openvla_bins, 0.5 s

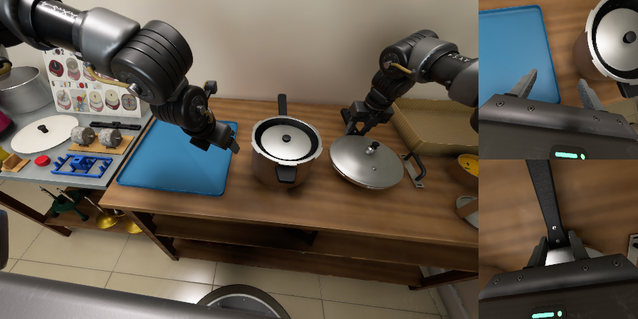R 412 -97 691, 1 54 84, 99 8 -7, 41. L -47 -45 528, 26 23 94, 85 40 -34, 80. Base. Head 8 49. Camera 519, 0 -65 -76

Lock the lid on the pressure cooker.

115 101 96 128 119 118 72 128 128 128 128 128 128 185 128 128 128 128 128
